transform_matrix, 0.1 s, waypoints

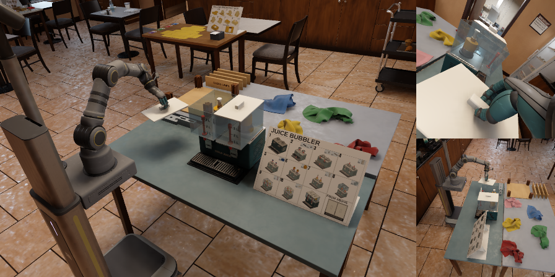R 525 42 253, 17 -4 -98, -22 -98 0, 13, tips 13 27 105, 18 53 105, 4 53 106. Base. Camera -464 -1077 1005, 64 54 -55, 61 -79 -7
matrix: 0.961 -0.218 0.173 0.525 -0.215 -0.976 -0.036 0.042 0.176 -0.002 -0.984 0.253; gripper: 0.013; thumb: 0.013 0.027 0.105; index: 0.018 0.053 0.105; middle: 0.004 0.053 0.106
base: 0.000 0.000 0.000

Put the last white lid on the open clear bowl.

matrix: 0.971 -0.160 0.176 0.532 -0.158 -0.987 -0.024 -0.016 0.177 -0.004 -0.984 0.323; gripper: 0.000; thumb: 0.014 0.039 0.101; index: 0.017 0.047 0.103; middle: 0.004 0.047 0.104
base: -0.001 0.000 0.000
